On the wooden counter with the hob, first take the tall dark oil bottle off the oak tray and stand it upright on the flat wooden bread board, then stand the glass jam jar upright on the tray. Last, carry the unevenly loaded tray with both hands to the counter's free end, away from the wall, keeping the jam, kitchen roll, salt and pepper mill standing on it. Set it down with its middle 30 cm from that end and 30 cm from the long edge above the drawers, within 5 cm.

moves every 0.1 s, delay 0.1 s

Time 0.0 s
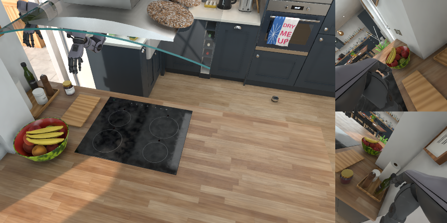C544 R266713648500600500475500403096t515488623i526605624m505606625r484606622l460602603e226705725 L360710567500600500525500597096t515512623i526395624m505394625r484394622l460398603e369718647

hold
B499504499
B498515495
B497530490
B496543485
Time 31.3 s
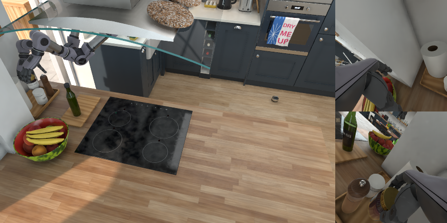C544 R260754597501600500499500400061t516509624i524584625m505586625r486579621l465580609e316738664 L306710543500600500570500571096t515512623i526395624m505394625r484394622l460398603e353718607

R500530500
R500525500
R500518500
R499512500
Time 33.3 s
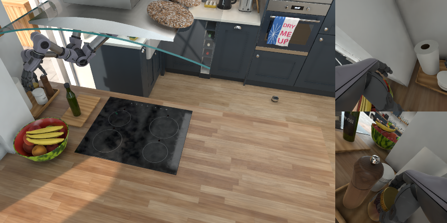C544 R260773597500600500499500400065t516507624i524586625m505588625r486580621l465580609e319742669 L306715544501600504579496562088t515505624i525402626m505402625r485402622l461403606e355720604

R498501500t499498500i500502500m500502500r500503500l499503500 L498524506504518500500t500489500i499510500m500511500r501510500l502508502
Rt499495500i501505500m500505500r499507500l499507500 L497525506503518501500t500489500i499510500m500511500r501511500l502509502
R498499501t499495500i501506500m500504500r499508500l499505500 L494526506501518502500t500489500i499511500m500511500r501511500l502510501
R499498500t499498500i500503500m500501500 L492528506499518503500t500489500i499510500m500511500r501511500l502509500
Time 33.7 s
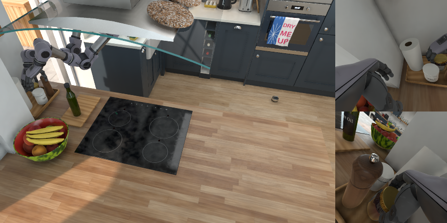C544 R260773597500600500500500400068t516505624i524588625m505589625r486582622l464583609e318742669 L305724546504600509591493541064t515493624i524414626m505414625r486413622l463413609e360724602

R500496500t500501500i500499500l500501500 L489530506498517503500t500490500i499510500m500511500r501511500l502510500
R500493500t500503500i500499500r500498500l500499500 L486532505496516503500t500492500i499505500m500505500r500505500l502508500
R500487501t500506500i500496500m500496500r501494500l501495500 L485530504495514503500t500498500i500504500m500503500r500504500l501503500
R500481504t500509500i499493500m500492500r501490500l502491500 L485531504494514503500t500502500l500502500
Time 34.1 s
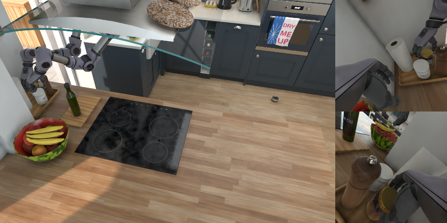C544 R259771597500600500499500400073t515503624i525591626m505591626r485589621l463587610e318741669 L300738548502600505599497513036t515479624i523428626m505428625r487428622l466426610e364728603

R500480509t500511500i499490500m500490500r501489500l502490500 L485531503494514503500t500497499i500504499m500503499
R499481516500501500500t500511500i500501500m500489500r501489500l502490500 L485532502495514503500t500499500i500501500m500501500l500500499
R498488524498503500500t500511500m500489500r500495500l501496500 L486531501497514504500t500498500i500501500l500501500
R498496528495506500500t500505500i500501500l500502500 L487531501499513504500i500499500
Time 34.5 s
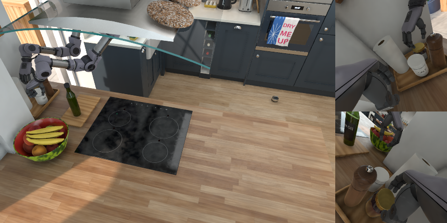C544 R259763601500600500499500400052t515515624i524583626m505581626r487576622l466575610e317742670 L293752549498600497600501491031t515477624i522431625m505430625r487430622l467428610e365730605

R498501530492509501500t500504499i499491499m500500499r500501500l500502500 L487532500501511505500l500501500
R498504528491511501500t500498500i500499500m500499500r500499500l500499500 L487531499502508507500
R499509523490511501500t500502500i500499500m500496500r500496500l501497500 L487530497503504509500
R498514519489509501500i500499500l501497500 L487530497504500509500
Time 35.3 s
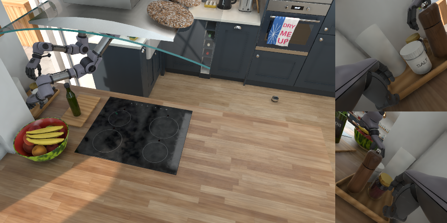C544 R257771619493597475477474406036t515523624i523577625m505570625r487571622l467571610e325754700 L281779548478598504595522477032t515477624i523430625m505430625r487430622l467429609e368728597

R499521502496500502500t500499500i500499500m500500499 L498504498
R500515502497500502500t500499500i500497500m500501500
R500508500t500503500i500496500m500499500
R499503500499500500500t500499501i500499500m500501501
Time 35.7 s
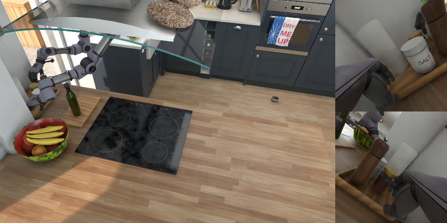C544 R257780620492594468477467408030t516526623i523573625m505569624r487570622l467571610e327755707 L280781548475597505595526480032t515477624i523430625m505430625r487430622l467429609e368728596

Rt500499500i500499500 L500500500
hold
Rt500498500
hold
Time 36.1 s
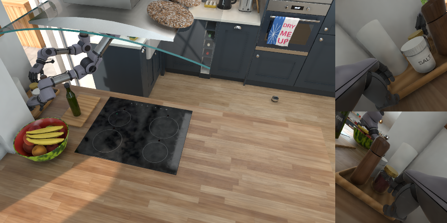C544 R257781620491594467477466409031t515524624i523570625m505571625r487570622l467571610e327755707 L280781547475597505595526480032t515477624i523430625m505430625r487430622l467429609e368728596

R500501500t500500501m500499500r500499500 Lt500499500i500501500m500501500r500501500l500501500
R500502499t500502500i500499500 L499502500t500496500i500502500
R499505499t500507498i500497499m500497499 L499505501t500499500i500501500
R498508499t500501500i500499500m500499500 L498508501
R498511499 L498512501
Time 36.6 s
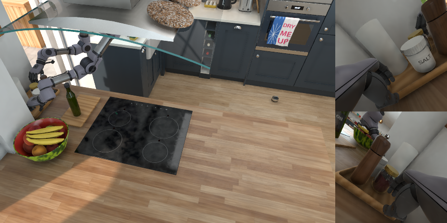C544 R257782619492594467477466409030t515525624i522569625m505570625r487570622l467571610e327755707 L280782547475597505595526480029t515475624i522431625m505431625r487430622l467430609e368728596

R498513499t500497501i500501501 L498514500
R498515499 L498515500500501500500
R499513499 L499513500
R500510499 L500510500
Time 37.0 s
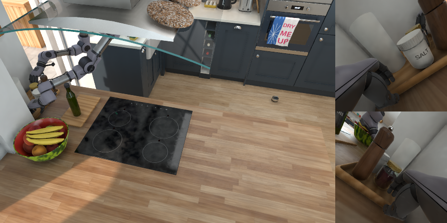C544 R256788619492594467477466409029t515525624i522569625m505569625r487570622l467571610e327754707 L279788548475597505594526480030t515476624i522431625m505431625r487431622l467430609e366725593

R500507500 L500507500
R500504501 L500505500
R500502500
hold
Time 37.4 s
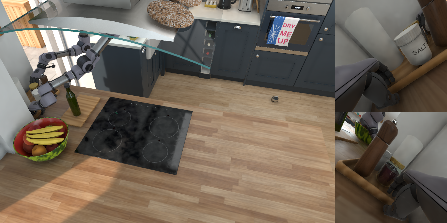C544 R255791619492594467477466409029t515525624i522569626m505569625r487570622l467571610e327754707 L279792548475597506594526480030t515476624i522431625m505431625r487431622l467430609e365723592

R500501500t500499500
Rt500501500i500497500m500498500r500499500l500498500 Lt500499500i500501500m500502500r500502500l500502500
Rt500504500i499494500m500495500r500495500l501495500 Lt500496500i500505500m500505500r500505500l501505500
Rm500495500 Lm500505500
Rt500504500i499494500m500495500r500495500l501494500 Lt500496500i500505500m500505500r500505500l501505500
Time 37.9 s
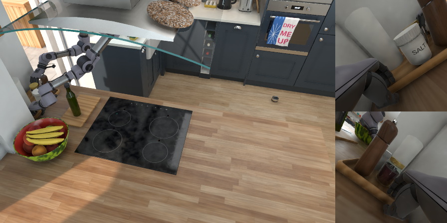C544 R255792619492594467477466409025t515526624i522566626m505567625r487568622l467569610e327754707 L279792548475597505594526480027t515474624i522432625m505433625r487433622l467432609e365723592

Rt500503500i499494500m500495500r500495500l501494500 Lt500496500i500505500m500505500r500505500l501505500
Rt500503500i499494500m500495500r500495500l501494500 Lt500496500i500505500m500505500r500505500l501505500
Rt500503501i499494500m500494500r500495500l501493500 Lt500496500i500505500m500505500r500505500l501505500
Rt500504500i499494499m500494499r500495500l501493499 Lt500496500i500505500m500505500r500505500l501505500
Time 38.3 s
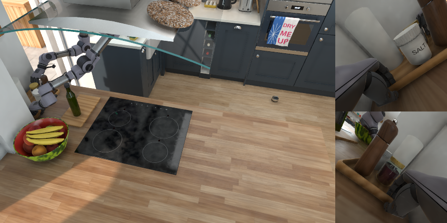C544 R255792619492594467477466409015t515530624i522560626m505561626r488562622l469562610e327754707 L279792548475597505594526480016t515470624i522438625m505439625r488438622l469437609e365723592

Rt500505500i499493500m500494500r500495500l501493499 Lt500496500i500505500m500505500r500505500l501505500
Rt500506500i500498500m500495500r500495500l501495500 Lt499496500i499505500m500505500r500503500l501505500
Rt500506498i500496498m500499499r501494500l501496500 Lt499500500i499506500m500501500r500500499l501505500
Rt501517494i499490495m500497497r500498499 Lt500494498i500503499m500502499r500502499l501505500
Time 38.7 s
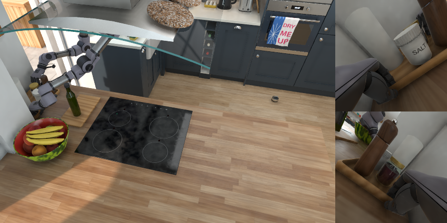C544 R255792619491594467477466409006t515533625i521555627m505555626r488556622l471553609e327754707 L278792548475597505594526479006t515466625i521445626m505444626r488443622l470444609e365723592

Rt503528487i499485492m500495496r500496498 Lt502483494i499508496m500505497r500503499
Rt504530486i499484491m500494496r500495498 Lt503473488i499513493m500508496r500504499
Rt504529487i499483492m500492496r500495498l500498500 Lt504472487i499514493m500508495r500505498
Lt504472488i499515494m500509496l500502499
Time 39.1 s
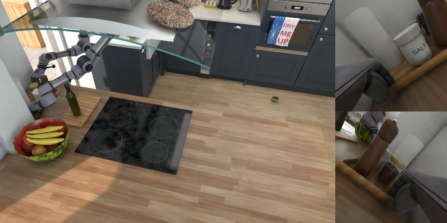C544 R255792619491594467477466409003t515536624i521554625m505555625r488556622l471552609e327754707 L279792548475597505594526479003t515464624i521446625m505445626r488443622l471448610e365723592

Rr500494497 Li499515493
Lm500509496
Ll500501500
hold
R500498500 L500499500
R501496501 L500497500
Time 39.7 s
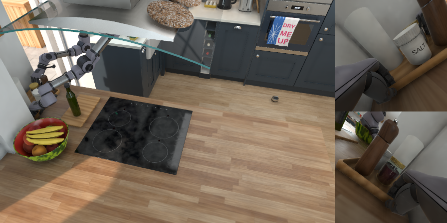C544 R255792619491594467477466409003t515536624i521554626m505555625r489555622l471551610e327754707 L279792548475597505594526479002t515463624i521446625m505445626r488443622l471450609e365723592

R502491502499500500500 L501492501501499501500
R502486502499500501500 L502487502500499502500
R502480502499501502500 L502481502
R503476502 L503476502
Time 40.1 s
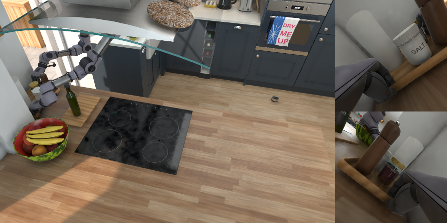C544 R257790620491594467477466409003t515536624i521554626m505555625r489555622l471550609e328755707 L280790549474596505594527480003t515463624i521446625m505445626r488443622l471450609e367727594

R504475502 L504476502500500501500
R503479502 L503480502
R502485502 L501485501
R501490501 L500490500t505473488m500510495
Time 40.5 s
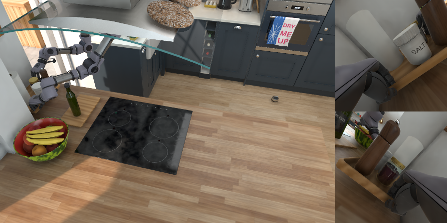C544 R259781621490594467477465409003t515536624i521553626m505555625r488556622l471550609e330755708 L282781550473596505594527480002t515463624i521446625m505445626r488443622l471450609e370732599

R500494500 L500494499
hold
hold
hold
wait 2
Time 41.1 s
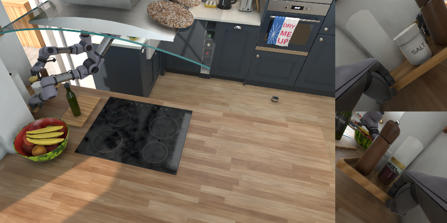C544 R259779621490594467477465409003t515536624i521554626m505555625r488556622l471550609e330755709 L282779550473596505594527479002t515463624i521446625m505445626r488443622l471450609e371732599

R498496499 L498497498
hold
L498497498
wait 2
Rt505528488m500492497 B499500500
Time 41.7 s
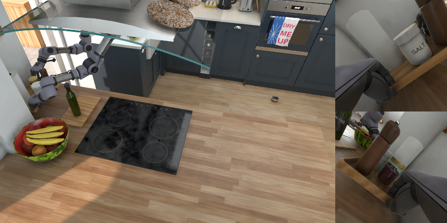C544 R259779621490594467477465409003t515536624i521554626m505555625r488556622l471550609e330755708 L282779550473596505594527479002t515463624i521446625m505445626r488443622l471450609e370732599

B493496500
R499497500 B481489500
B468481500
B458475500
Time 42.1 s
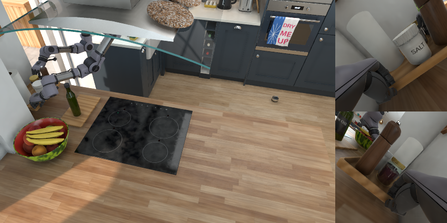C544 R260778626490594467477465409003t515536624i521554626m505555625r488556622l471550609e331755712 L283778555473596505594527479003t515463624i521446625m505445626r488443622l471450609e371732603

B453472499
B452471499
Lt506473488r500506498 B456473500
B462477500
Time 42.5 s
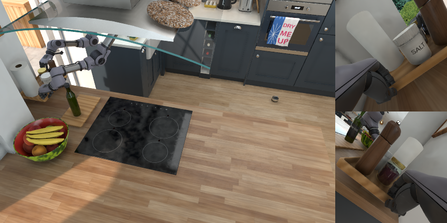C544 R266779651490594467477465409003t516536624i521554626m505555625r488556622l471550609e336755735 L289779579473596505594527479003t515463624i521446625m505445626r488443622l471450609e377732625

B473485500
B486492500
B496501500
B497509500
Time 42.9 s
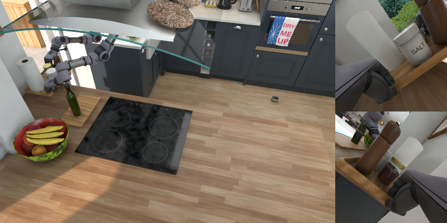C544 R269779663490594467477465409003t515536624i521554626m505554625r488556622l471550609e340755749 L292779591473596505594527479003t516463624i521446625m505445626r488443622l471450609e380732640

B492517500
B486525500
B480533500
B476540500
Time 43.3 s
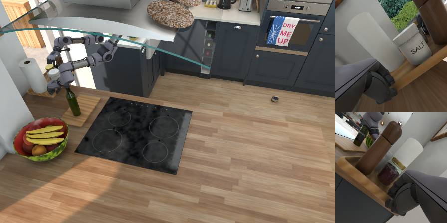C544 R278779659490594467477465409003t516536624i521554626m505554626r488556622l471550609e347755746 L301779588473596505594527479003t516463624i521446625m505445626r488443622l471450609e387732637

B473545500
B471550499
B469553499
Rt504527489m500492496r500493497 Lt505474488m500511494r500507497 B467556500
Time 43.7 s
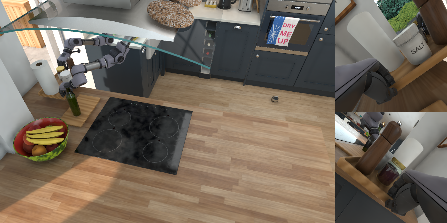C544 R298779654490594467477465409003t516536624i521554626m505555626r488556622l471550609e369755741 L321779583473596505594527479003t516463624i521446625m505445626r488443622l471450609e409732631

B466558500
B466559500
L499497499 B467558500
B469554500
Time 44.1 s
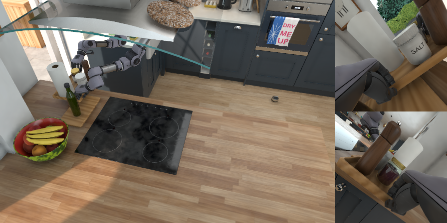C544 R330779645490594467477465409003t515536624i521554626m505554625r488556622l471550609e398755733 L353779574474596505594527479003t516463624i521446625m505445626r488443622l471450609e438732624

B470552499
B473546500
B475542500
B479536500
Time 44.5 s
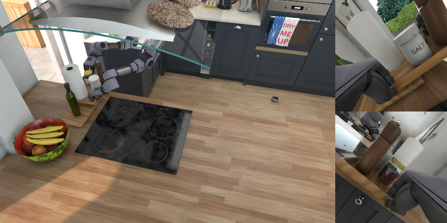C544 R352779640490594467477465409003t515536624i521553626m505554625r488556622l471550609e423755727 L375779569473596505594527479003t515463624i521446625m505445626r488443622l471450609e463732617

B484528500
B488521500
B493513500
hold
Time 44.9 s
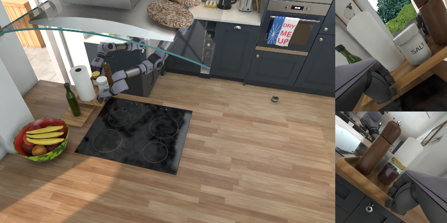C544 R367779636490594467477465409003t515536624i521553626m505554625r488556622l471550609e438755723 L390779565473596505594527479003t515463624i521446625m505445626r488443622l471450609e478732613

B499502500
B498505500
B496510500
B495514500
